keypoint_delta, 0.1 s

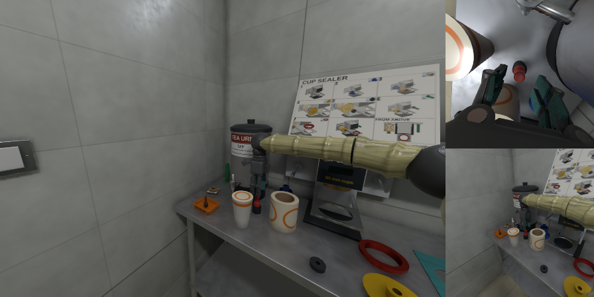R 172 351 665, 0 100 0, 54 0 84, 58. Base. Camera 477, 0 22 98, 100 0 0

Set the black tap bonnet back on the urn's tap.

R500505500 B500500500
